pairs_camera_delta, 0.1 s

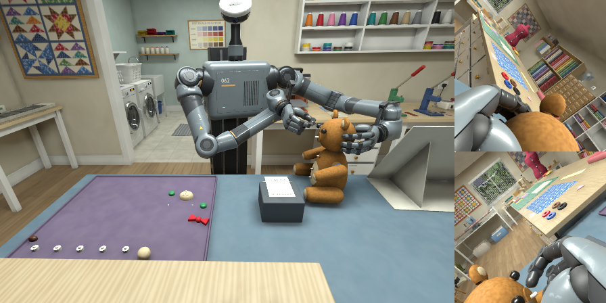R 296 -88 757, 80 48 -37, -58 44 -69, 7, tips 17 30 108, 25 62 109, 6 44 74, -13 40 67. L 372 -56 717, -99 -3 14, 14 -43 89, 96, tips 16 20 119, 28 -93 126, 6 -98 126, -17 -93 122. Base. Camera 469, -2 -91 -42

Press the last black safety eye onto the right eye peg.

R: position x=+0 y=+0 z=+0 grip=-4 thumb thumb_x=+0 thumb_y=+1 thumb_z=+0 index index_x=-1 index_y=-5 index_z=+0 middle middle_x=+0 middle_y=+0 middle_z=+0 ring ring_x=+0 ring_y=+0 ring_z=+0 | L: position x=+0 y=+0 z=+0 grip=-12 thumb thumb_x=+1 thumb_y=-35 thumb_z=+7 index index_x=+0 index_y=+29 index_z=-1 middle middle_x=-1 middle_y=+15 middle_z=+0 ring ring_x=-3 ring_y=+6 ring_z=+0 | base forward=+0 left=+0 turn_left=+0.0
